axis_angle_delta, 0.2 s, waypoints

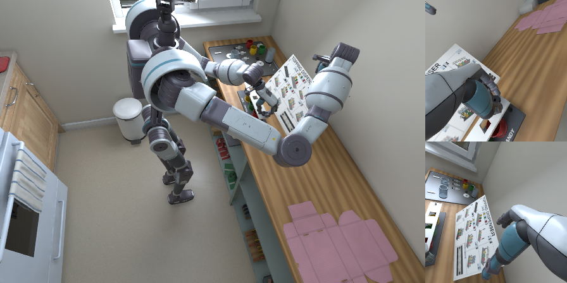R 724 -194 1230, 1 -1 -100, 64 77 0, 119, tips 21 -14 152, 30 130 154, 6 130 155. L 517 -139 988, 0 1 -100, -79 62 0, 19, tips 22 -38 153, 30 -77 154, 5 -78 154. Base. Camera -134 -870 2012, 24 51 -83, 94 -34 7

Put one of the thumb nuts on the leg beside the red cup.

right position: 0.0 0.0 0.0; thumb: 0.0 0.0 0.0; index: 0.0 0.0 0.0
left position: -0.1 0.0 -0.6; rotation: -0.65 -0.76 0.00 0.5; gripper: 0.4; thumb: 0.0 -1.6 -0.5; index: -0.1 1.0 -0.3; middle: 0.1 0.7 -0.3
base: 0.0 0.0 0.0
